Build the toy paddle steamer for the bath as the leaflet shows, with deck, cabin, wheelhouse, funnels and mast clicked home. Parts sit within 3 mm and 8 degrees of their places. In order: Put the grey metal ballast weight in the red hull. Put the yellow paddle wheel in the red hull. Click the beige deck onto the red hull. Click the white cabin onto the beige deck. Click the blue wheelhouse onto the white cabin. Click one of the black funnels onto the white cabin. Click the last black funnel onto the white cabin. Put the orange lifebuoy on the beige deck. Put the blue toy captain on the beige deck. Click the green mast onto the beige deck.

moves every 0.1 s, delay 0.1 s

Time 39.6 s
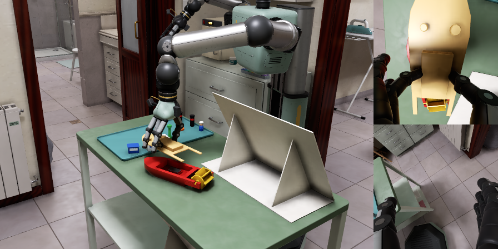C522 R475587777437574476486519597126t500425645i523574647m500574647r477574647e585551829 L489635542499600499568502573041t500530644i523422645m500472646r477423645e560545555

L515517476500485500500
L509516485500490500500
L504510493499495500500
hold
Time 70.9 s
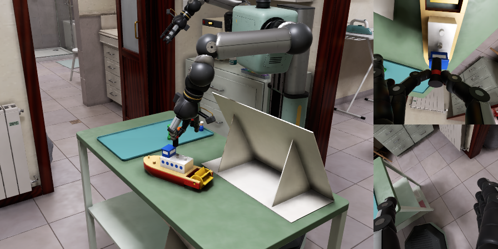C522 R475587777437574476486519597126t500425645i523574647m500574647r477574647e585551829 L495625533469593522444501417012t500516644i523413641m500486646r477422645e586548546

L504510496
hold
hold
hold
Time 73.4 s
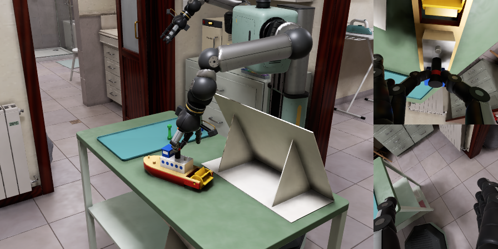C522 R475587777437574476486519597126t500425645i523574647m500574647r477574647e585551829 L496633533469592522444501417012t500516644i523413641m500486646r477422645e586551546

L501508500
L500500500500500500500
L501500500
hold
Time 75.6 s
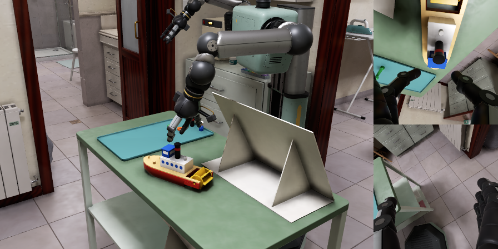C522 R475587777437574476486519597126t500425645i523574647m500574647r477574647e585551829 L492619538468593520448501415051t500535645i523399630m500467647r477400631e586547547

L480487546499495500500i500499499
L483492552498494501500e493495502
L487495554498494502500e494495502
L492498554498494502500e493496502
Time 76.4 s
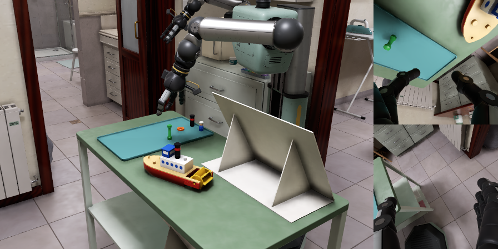C522 R475587777437574476486519597126t500425645i523574647m500574647r477574647e585551829 L483616582462592507465493407051t500535645i523397629m500466647r477398629e577544549

L510508554501488500500e475492509
L513509553502487500500
L516511552502485499500
L519513551503484498500
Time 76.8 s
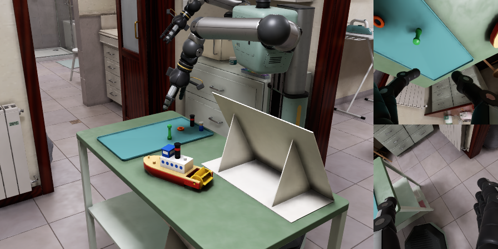C522 R475587777437574476486519597126t500425645i523574647m500574647r477574647e585551829 L487620605461592501483494402051t500535645i523397629m500466647r477398629e564541554

L520513550503484498500e459486525
L523514548503484499500e458480532
L525516547503485499500e457479539
L527518544503486499500e458483543
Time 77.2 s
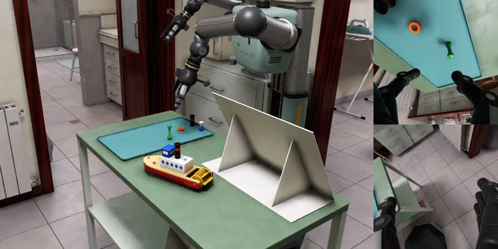C522 R475587777437574476486519597126t500425645i523574647m500574647r477574647e585551829 L496626626463593495506497400051t500535645i523397629m500466647r477398629e546534568

L528520541502488500500e458484550
L527522535501490500500e461488553
L522522528501493500500e468499546
L516521519501496500500
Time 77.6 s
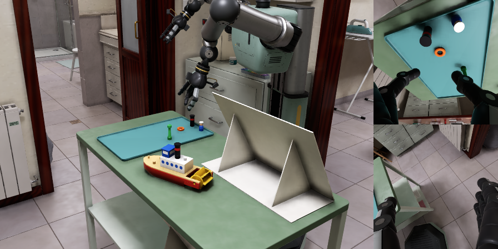C522 R475587777437574476486519597126t500425645i523574647m500574647r477574647e585551829 L507635643464593491523499403051t500535645i523397629m500466647r477398629e529530589

L511518510501497500500
L506511503
L502503500500500501500
hold
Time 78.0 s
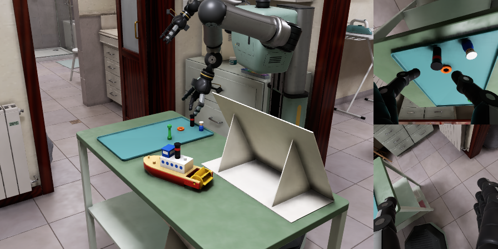C522 R475587777437574476486519597126t500425645i523574647m500574647r477574647e585551829 L511642647465593490526500404051t500535645i523397629m500466647r477398629e525534595

hold
hold
hold
L501500498
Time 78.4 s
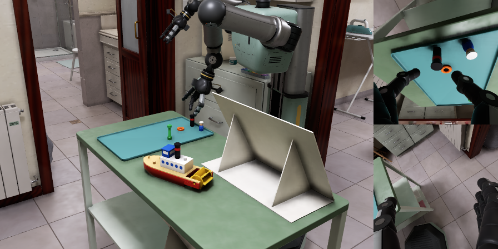C522 R475587777437574476486519597126t500425645i523574647m500574647r477574647e585551829 L511642647464593490526500403051t500535645i523397629m500466647r477398629e525534595

hold
hold
hold
L501505499t500496500m500504500
L501510499500500499500t500493500m500507500
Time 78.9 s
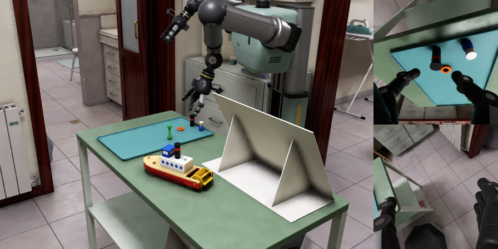C522 R475587777437574476486519597126t500425645i523574647m500574647r477574647e585551829 L511642647464593490526500403051t500535645i523397629m500466647r477398629e525534594

L501514499t500490500m500510500
L502515500499500500500t500488500m500511500
L502512500t500488500m500512500
L501508500t500488500m500512500
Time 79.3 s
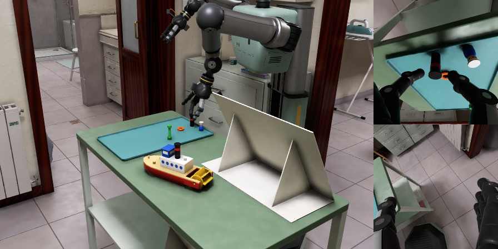C522 R475587777437574476486519597126t500425645i523574647m500574647r477574647e585551829 L511648647465593490526499403031t500525645i523397629m500477647r477398629e522540596

L501504499t500497499m500504499
Lt500488496i500503502m500517493r500502502
Lt500495498i500501500m500507497r500501500
Lt500485494i500504503m500521491r500502502
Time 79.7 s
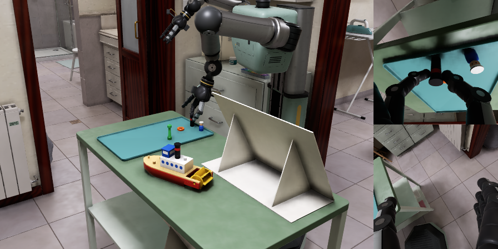C522 R475587777437574476486519597126t500425645i523574647m500574647r477574647e585551829 L511650647465593490526499403014t500518644i523399630m500486645r477398630e522541596

Lt500476489i500505504m500533482r500505504
Lt500473486i500506504m500538477r500506505
L501498499t500474487i500506505r500507506
L500492495501498500500i500507505r500506505
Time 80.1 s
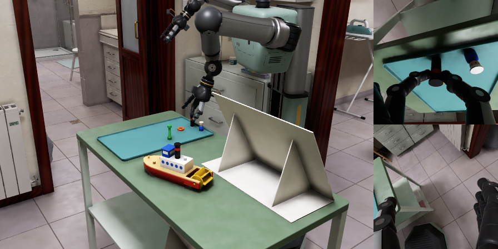C522 R475587777437574476486519597126t500425645i523574647m500574647r477574647e585551829 L511650647465593490526499403012t500516644i523405634m500486645r477404635e522541596

L499484489501495500500i500507504r500505504
L498479479500491500500i500507504r500504503
L497478469500488500500i500507504e521479476
L495478460500485500500e527480468
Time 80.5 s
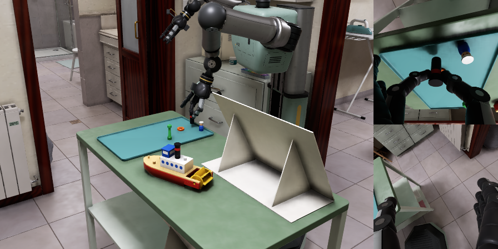C522 R475587777437574476486519597126t500425645i523574647m500574647r477574647e585551829 L510643640466593487535499406012t500516644i523412639m500486645r477410639e528534588

L494478454500482500500i500505503e530484467
L494478450500479500500i500505503e532487467
L494480450500478500500e531490472
L494481450500477500500i500505503e531485478
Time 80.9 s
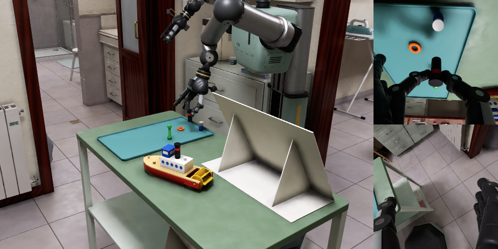C522 R475587777437574476486519597126t500425645i523574647m500574647r477574647e585551829 L507634620471593478560500420012t500516644i523418643m500486645r477411640e542528574

L495483450500477500500e529481485
L495483449500476500500e526487486
L495484449500475500500e522495486
L496484448500474500500e520499487
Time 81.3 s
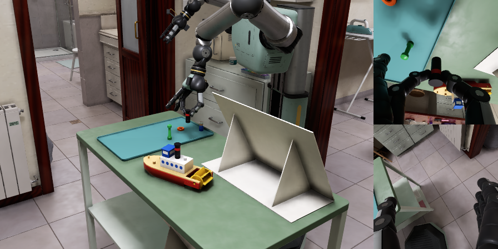C522 R475587777437574476486520597126t500425645i523574647m500574647r477574647e585551829 L504627598481593470584500446012t500516644i523422645m500486645r477411640e554523567

L496485448500475499500e516498491
L496486448499475499500e512491498
L496486448499475500500e509491500
L497486448499476500500e506497498
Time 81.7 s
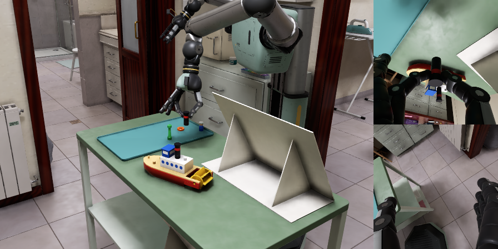C522 R475587777437574476486519597126t500425645i523574647m500574647r477574647e585551829 L502621576494593465598499481012t500516644i523422645m500486645r477411640e561520564

L498488447499477500500e503502497
L499490447499478500500e500504498
L499491446499479500500e498505499
L500494448499482500500e495506499
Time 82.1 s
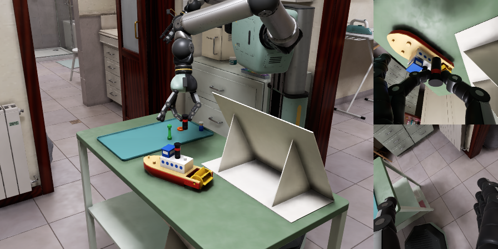C522 R475587777437574476486519597126t500425645i523574647m500574647r477574647e585551829 L501616553507593465599499516012t500516644i523422645m500486645r477411640e562522563

L500497452499486500500
L501503460498491500500
L502509469499496500500
L502516481499499501500
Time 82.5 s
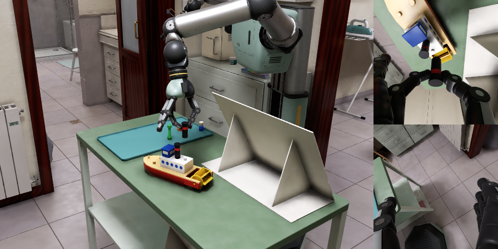C522 R475587777437574476486519597126t500425645i523574647m500574647r477574647e585551829 L501616534514593466594498534012t500516644i523422645m500486645r477411640e559526562

L502521491
L502524497
L500520500
L501512501500500500500
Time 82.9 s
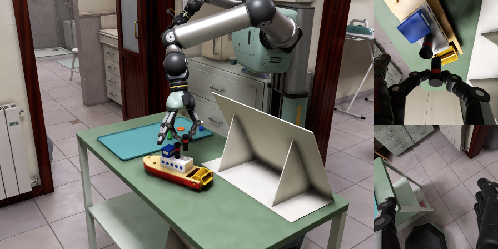C522 R475587777437574476486519597126t500425645i523574647m500574647r477574647e585551829 L501625530513593465594499534012t500516644i523422645m500486645r477411640e558531560

hold
hold
hold
hold
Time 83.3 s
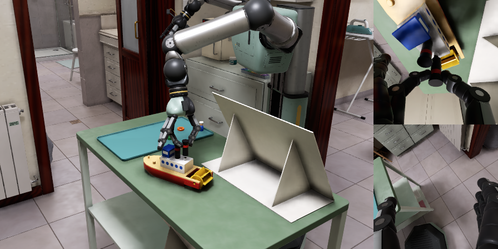C522 R475587777437574476486519597126t500425645i523574647m500574647r477574647e585551829 L501627530513593465594499534012t500516644i523422645m500486645r477411640e558531560

hold
L500499501
hold
hold
hold
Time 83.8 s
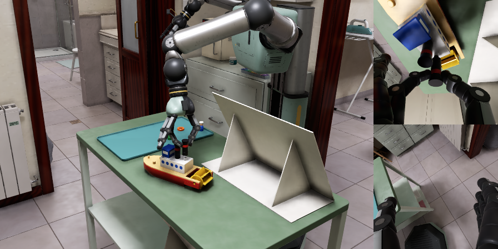C522 R475587777437574476486519597126t500425645i523574647m500574647r477574647e585551829 L501627530513593465594499534012t500516644i523422645m500486645r477411640e558531560

L502500500
L501502499499500500500
L501503499
L501504500
L501504500
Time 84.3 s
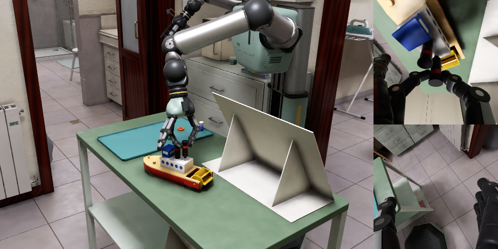C522 R475587777437574476486519597126t500425645i523574647m500574647r477574647e585551829 L501628530513592464594499534012t500516644i523422645m500486645r477411640e558532560

L501505500
L501505500
L501504500
L501504500
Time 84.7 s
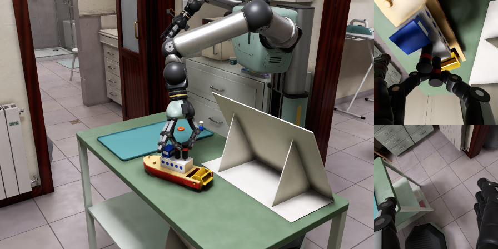C522 R475587777437574476486519597126t500425645i523574647m500574647r477574647e585551829 L501631530514593465594499534012t500516644i523422645m500486645r477411640e557533560

L501504500
L501505500
L501505500
L501507500
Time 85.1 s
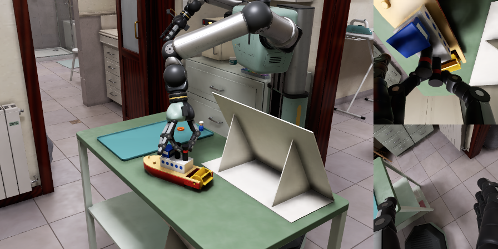C522 R475587777437574476486519597126t500425645i523574647m500574647r477574647e585551829 L501632530513592464594500534012t500516644i523422645m500486645r477411640e557534560

L501508500
L500500499500500500500
L501500499
hold
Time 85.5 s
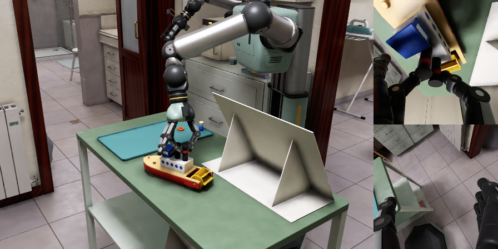C522 R475587777437574476486519597126t500425645i523574647m500574647r477574647e585551829 L501632530513592464594500534012t500516644i523422645m500486645r477411640e557534560

hold
hold
hold
Lt500476488m500535480
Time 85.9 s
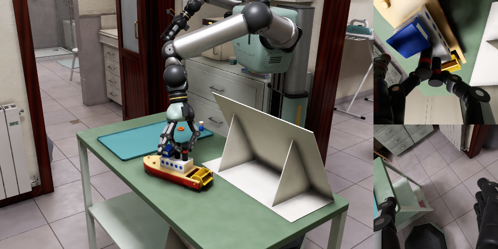C522 R475587777437574476486519597126t500425645i523574647m500574647r477574647e585551829 L501632530513592464594500534012t500516644i523422645m500486645r477411640e557534560

L502500500501500500500t500488495m500518492
Lt500501500m500501500
Lm500499500
Lt500501500
hold
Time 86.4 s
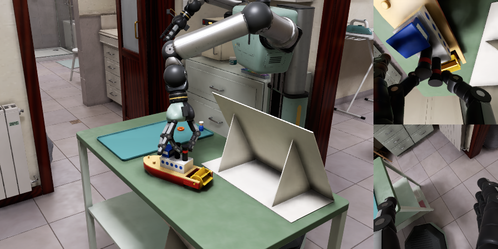C522 R475587777437574476486519597126t500425645i523574647m500574647r477574647e585551829 L501632530513593465594500534017t500518644i523422645m500484646r477411640e557534560

L501500500t500501500m500500499
Lt500506500i500497499m500495500r500498499
L501498500t500512500i500487493m500489500r500494495
L501489500t500512501i500485491m500488501r500491493
L501480500t500507501i500486492m500492501r500493494
L501476500i500487491m500497501r500493495
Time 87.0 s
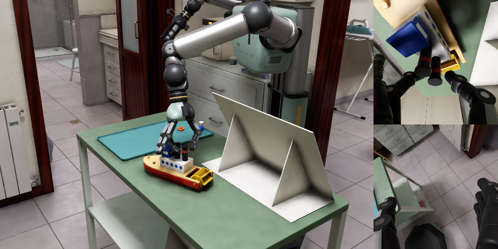C522 R475587777437574476486519597126t500425645i523574647m500574647r477574647e585551829 L501630530513593465594500534036t500528644i523410639m500474646r477408638e558532560

L501478501i500490492r500496497
L501486500i500493494r500490491
Lr500492493
Li500497498
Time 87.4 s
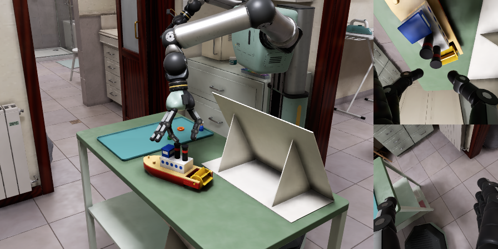C522 R475587777437574476486519597126t500425645i523574647m500574647r477574647e585551829 L501622530513593465594500534039t500529645i523401632m500472647r477402633e559530560

Li500496496r500497498
Lt500501500r500496497
Lt500507503m500494502
Lt500522505i500499499m500479504
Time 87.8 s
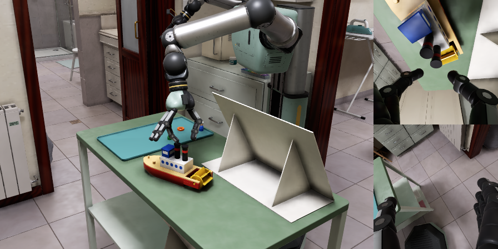C522 R475587777437574476486519597126t500425645i523574647m500574647r477574647e585551829 L501622530513593465594499534040t500529645i523398629m500472647r477398630e559530560

Lt500537502m500465502
Lt500537499m500462498
Lt500530496m500472496
hold
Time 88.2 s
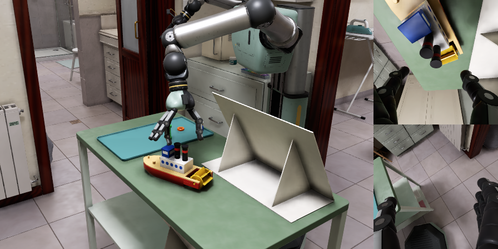C522 R475587777437574476486519597126t500425645i523574647m500574647r477574647e585551829 L501622530513593465594499534109t500563649i523397629m500436649r477399630e559530560

Lt500509497
hold
L501498501t500500499m500501500r500499499
L499493505t500496499m500505499
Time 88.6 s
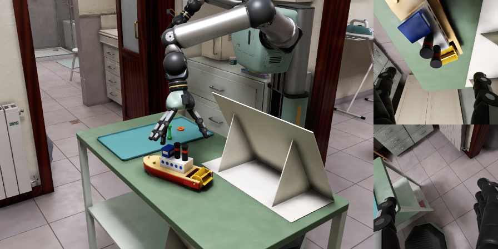C522 R475587777437574476486519597126t500425645i523574647m500574647r477574647e585551829 L501622530513593465594499534126t500574646i523397629m500427647r477399630e559530560

L496488511t500493499m500508499
L492488522501501500500t500490499m500510499
L489491532502501501500t500490500m500510500e490491510
L488495540504501501500t500491500m500510500
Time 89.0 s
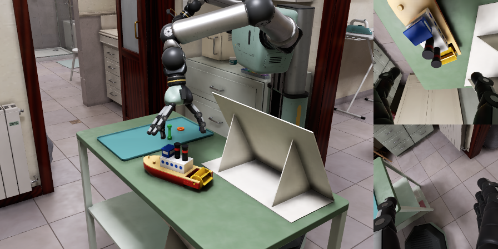C522 R475587777437574476486519597126t500425645i523574647m500574647r477574647e585551829 L498618537513593466594499534112t500566645i523397629m500437646r477399631e557527563

L487497546505501501500t500493500m500511500
L489501549506501502500t500494500m500511500e489493511
L491503550507501502500t500494499m500512500e490490512
L494505550507501502500t500493500m500512496e491495509
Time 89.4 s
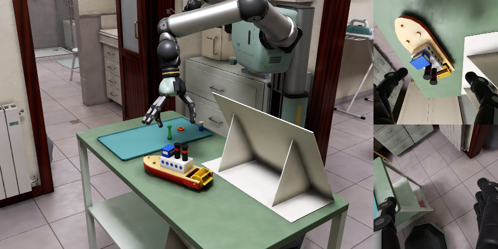C522 R475587777437574476486519597126t500425645i523574647m500574647r477574647e585551829 L493618557510595472595499532091t500558645i523397629m500449646r477399631e553523568

L495507551508501502500t500492499m500512491e493501505
L497509550508501502500t500492500m500511487e493504503
L498510549508501502500t500491498m500510488e493506502
L500512550507502502500t500491495m500504493e492506503
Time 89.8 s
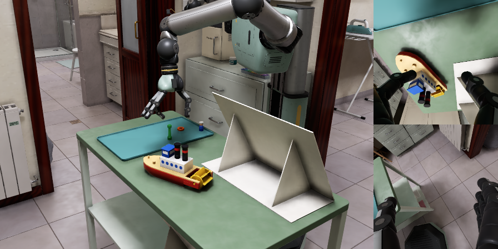C522 R475587777437574476486519597126t500425645i523574647m500574647r477574647e585551829 L490622579507598482595499530067t500550645i523397629m500465636r477399631e549524569

L502513550506503502500t500490492m500504496e491506504
L503514549505504503500t500491489m500503499e490507505
L505515549505505503500t500490488e488508506
L507517548504505502500t500491491m500502500e486513506
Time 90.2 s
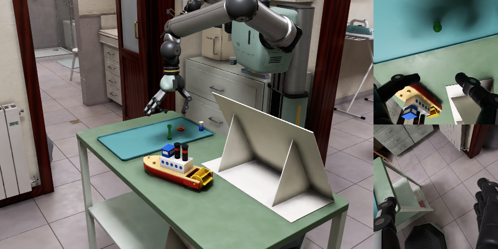C522 R475587777437574476486519597126t500425645i523574647m500574647r477574647e585551829 L491628601503599490597500526050t500538636i523397629m500470631r477399631e545527572

L507518547504505502500t500494500i500502502m500508497r500499499
L508521546504504502500t500504504i500500501m500501500r500498498
L509522545504504502500t500502499
L510524540503503502500t500499497m500497501
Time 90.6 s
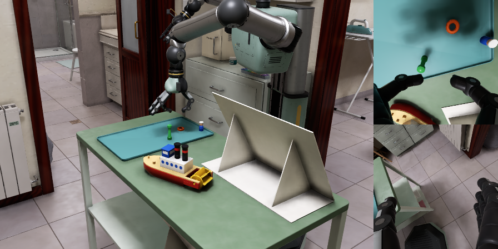C522 R475587777437574476486519597126t500425645i523574647m500574647r477574647e585551829 L493636622500600495598501519041t500533633i523397629m500474630r477400631e537534576

L510525534503502502500t500496496
L508525523503502502500t500498499m500505498r500498498
L505524514t500492497i500502502m500514494r500501501e491514505
L503522505t500499500i500498498m500499500r500497497e493512504
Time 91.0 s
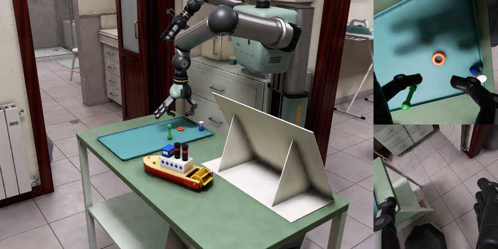C522 R475587777437574476486519597126t500425645i523574647m500574647r477574647e585551829 L497647635497600498599503515039t500531629i523399631m500475630r477400632e531541580

L502519501e495511503
L502512499
hold
Lr500496496
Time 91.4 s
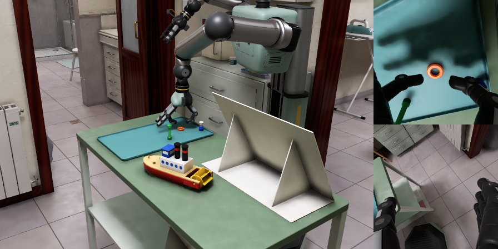C522 R475587777437574476486519597126t500425645i523574647m500574647r477574647e585551829 L497654636497600499599503515039t500530629i523399631m500473630r477400632e530544581

hold
Lr500497498
hold
L500500499
L500503499
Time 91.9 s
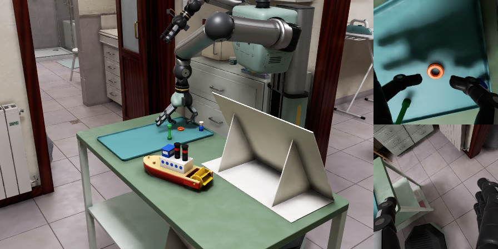C522 R475587777437574476486519597126t500425645i523574647m500574647r477574647e585551829 L497654636497600499599503515040t500530629i523399631m500472630r477398630e530544581

L500505499e499507499
L500505498e500510497
L501505498e500510497
L501505499e500510497
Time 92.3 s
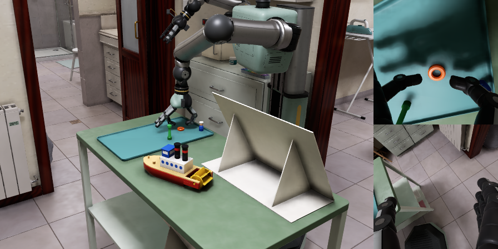C522 R475587777437574476486519597126t500425645i523574647m500574647r477574647e585551829 L496656635497600499599503515040t500530629i523399631m500472630r477398629e530547580

L501505500
L501505500
L501505500
L502505499
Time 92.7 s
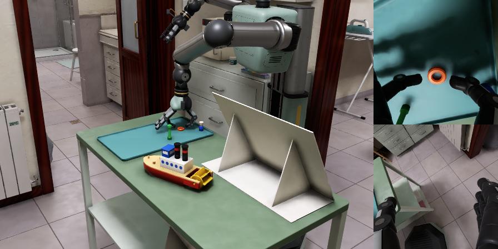C522 R475587777437574476486519597126t500425645i523574647m500574647r477574647e585551829 L496659635497600499599503515040t500530629i523399631m500472630r477398629e530550580

L502504499
L501504499
L501505500
L501504500
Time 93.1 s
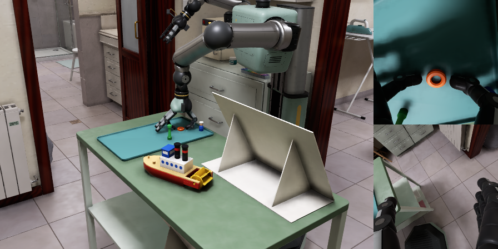C522 R475587777437574476486519597126t500425645i523574647m500574647r477574647e585551829 L497661635497600499599503515040t500530629i523399631m500472630r477398629e529552580

L501499499
hold
hold
L501499500
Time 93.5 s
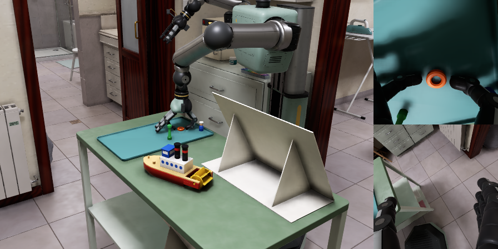C522 R475587777437574476486519597126t500425645i523574647m500574647r477574647e585551829 L497661635497600499599503515040t500530629i523399631m500472630r477398629e530552580

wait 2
Lt500497500i500498498m500502500
Lt500493500m500506500
Lt500490500m500509500
Lt500489500m500511500
